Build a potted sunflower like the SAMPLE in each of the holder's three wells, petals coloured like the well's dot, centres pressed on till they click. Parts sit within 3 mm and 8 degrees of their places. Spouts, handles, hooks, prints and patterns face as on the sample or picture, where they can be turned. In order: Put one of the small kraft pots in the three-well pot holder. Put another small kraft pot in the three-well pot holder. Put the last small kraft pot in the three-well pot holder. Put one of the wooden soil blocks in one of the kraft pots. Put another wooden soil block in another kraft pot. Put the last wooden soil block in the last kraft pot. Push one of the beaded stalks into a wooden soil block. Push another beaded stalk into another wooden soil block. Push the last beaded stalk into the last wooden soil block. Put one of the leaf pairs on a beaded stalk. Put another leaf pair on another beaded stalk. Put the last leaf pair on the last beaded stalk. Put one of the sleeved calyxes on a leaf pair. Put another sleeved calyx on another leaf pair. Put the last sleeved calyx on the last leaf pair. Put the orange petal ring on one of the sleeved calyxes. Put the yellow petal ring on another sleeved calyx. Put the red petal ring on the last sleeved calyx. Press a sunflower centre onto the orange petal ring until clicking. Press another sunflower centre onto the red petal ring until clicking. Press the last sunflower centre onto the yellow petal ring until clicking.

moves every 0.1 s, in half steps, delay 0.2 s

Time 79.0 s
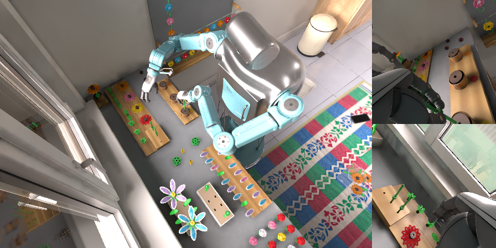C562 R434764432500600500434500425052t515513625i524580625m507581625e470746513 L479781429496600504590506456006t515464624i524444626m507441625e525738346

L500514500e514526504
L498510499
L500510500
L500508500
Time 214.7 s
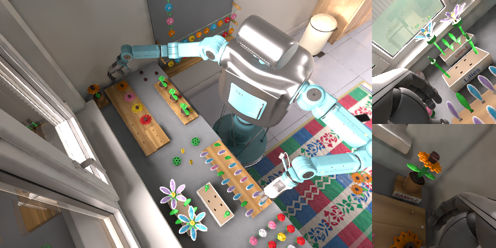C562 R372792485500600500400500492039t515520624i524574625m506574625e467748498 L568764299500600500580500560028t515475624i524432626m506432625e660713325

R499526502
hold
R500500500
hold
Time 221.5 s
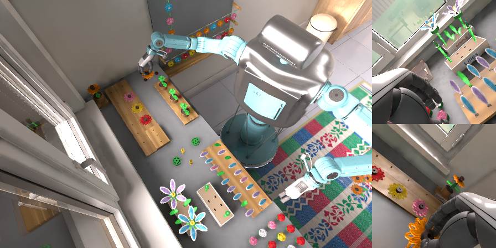C562 R425774486499600500412499453014t516532624i524562625m507561625e511751514 L590764298500600500580500560028t515475624i524432626m506432625e682713324

R531494500501492498500
R517504501
R507502501
R502500501498500499500
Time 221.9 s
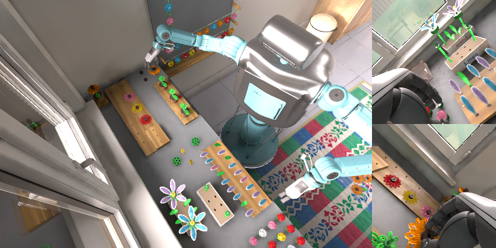C562 R434768486500600500417500444014t516532624i524562625m507561625e515751515 L590764298500600500580500560028t515475624i524432626m506432625e682713324

R500500500
hold
hold
hold
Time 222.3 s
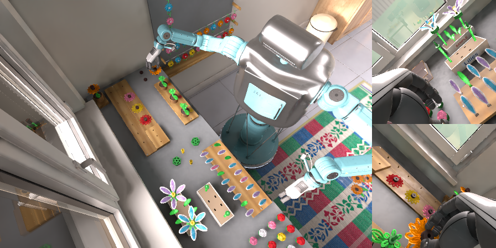C562 R435769486500600500417500444014t516532624i524562625m507561625e515751515 L590764298500600500580500560028t515475624i524432626m506432625e682713324

hold
R498500499
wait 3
R515504492
R527506483
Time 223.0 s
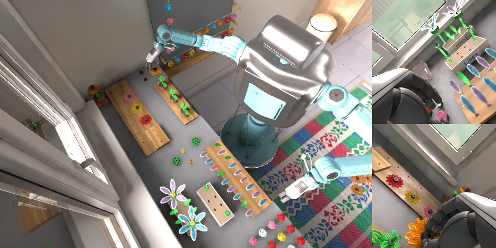C562 R434769486500600500417500444014t516532624i524562625m507561625e515751515 L590764298500600500580500560028t515475624i524432626m506432625e682713324

R532508480
R528510482
R524512486
R519512487500498500500
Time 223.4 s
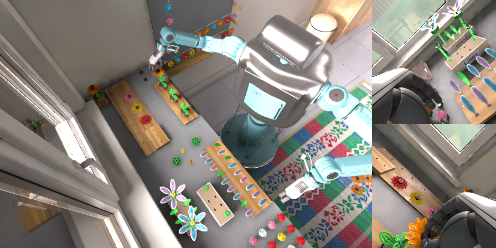C562 R440770482500600500417500444014t516532624i524562625m507561625e520754515 L590764298500600500580500560028t515475624i524432626m506432625e682713324

R512512492
R505512497
R502514501
R500512500
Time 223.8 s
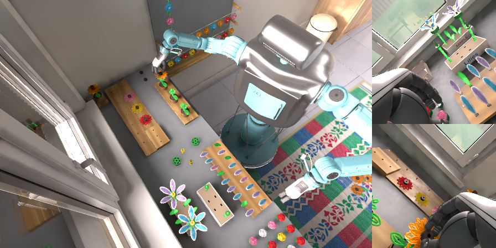C562 R443773480500600500417500444014t516532624i524562625m507561625e523756515 L590764298500600500580500560028t515475624i524432626m506432625e682713324

R500512500
R500510500
hold
hold
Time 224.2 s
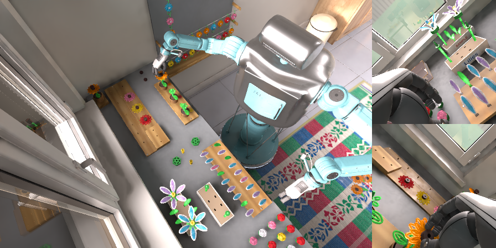C562 R443775480500600500417500444014t516532624i524562625m507561625e524757514 L590764298500600500580500560028t515475624i524432626m506432625e682713324

hold
R500510500
R500520500
R500524500
R500520500
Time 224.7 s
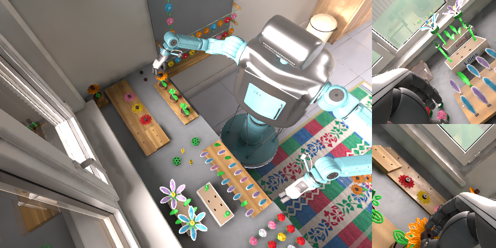C562 R443777480500600500417500444014t516532624i524562625m507561625e524757514 L590764298500600500580500560028t515475624i524432626m506432625e682713324

hold
R500502500
hold
hold
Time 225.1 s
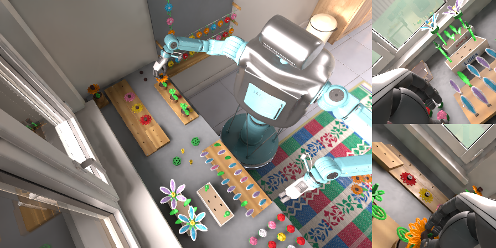C562 R443780480500600500417500444014t516532624i524562625m507561625e525758513 L590764298500600500580500560028t515475624i524432626m506432625e682713324

Rt500503499i500498499m500498499
R500498500t500501500i500499500m500499500
Rt500499500i500501500m500501500
Rt500499500i500502500m500502500
Rt500498500i500503500m500503500
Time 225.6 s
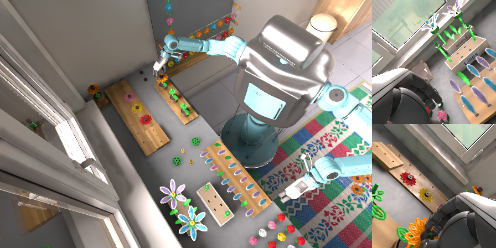C562 R443780480500600500417500444016t515531624i524563626m507562625e525758513 L590764298500600500580500560028t515475624i524432626m506432625e682713324

R500494500t500497500i500503500m500503500
R500480500t500492500i500508500m500509500
R497464497t500492500i500508500m500509500
R481456482
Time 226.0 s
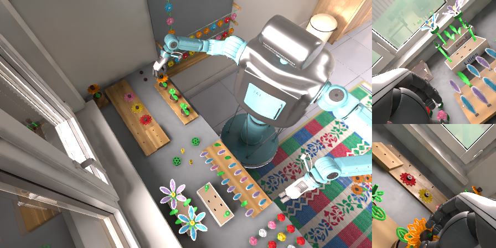C562 R443778480500600500417500444025t515527624i524568626m507567625e525758514 L590764298500600500580500560028t515475624i524432626m506432625e682713324

R463460464t500497500
R443484447
R432512438t500499500
R429528435
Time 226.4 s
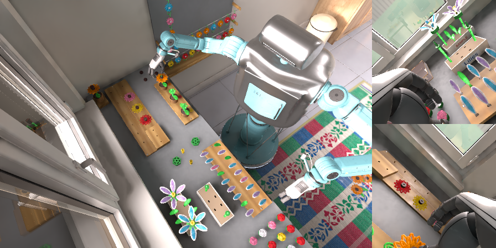C562 R436771473500600500417500444037t515521624i524573626m507573625e514753513 L590764298500600500580500560028t515475624i524432626m506432625e682713324

R430536434
R432540435
R432544435
R433548436
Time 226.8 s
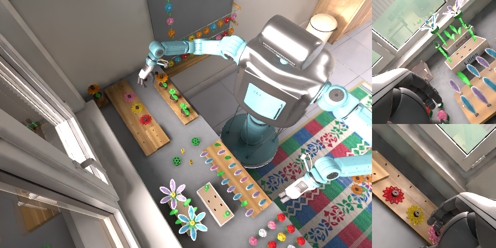C562 R421778460501600500417501444038t515521624i524573626m507573625e500750507 L590764298500600500580500560028t515475624i524432626m506432625e682713324

R435552441
R441560446
R449566452
R466560466
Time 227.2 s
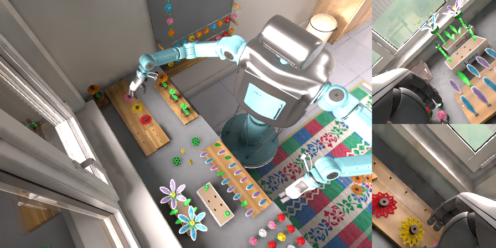C562 R407789447501600500417501444038t515521624i524573626m507573625e489748496 L590764298500600500580500560028t515475624i524432626m506432625e682713324

R483550480
R495530491
hold
hold
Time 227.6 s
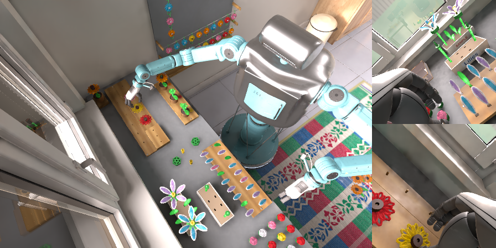C562 R402799442500600500418500443038t515521624i524573626m507573625e486750489 L590764298500600500580500560028t515475624i524432626m506432625e682713324

R500502500
hold
R500502500t500503500i500497500m500497500
R500516500i500498500m500499500
R500532500t500507499i500496499m500497499
